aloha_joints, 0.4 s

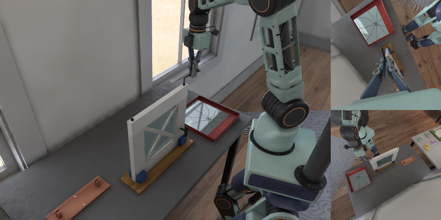R joints -32 18 -75 110 20 66 73, 374 -214 382, 1 0 -100, -83 56 -1, 3. Torso joints 383. Base. Camera 190 760 934, 23 -76 -61, -95 -31 2
[-0.551, 0.319, -1.301, 1.928, 0.346, 1.144, 1.283, 0.02, 0.383, 0.000, 0.000, 0.000]

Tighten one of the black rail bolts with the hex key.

[-0.685, 0.336, -1.436, 1.971, 0.363, 1.145, 1.586, 0.00, 0.383, 0.000, 0.000, 0.000]
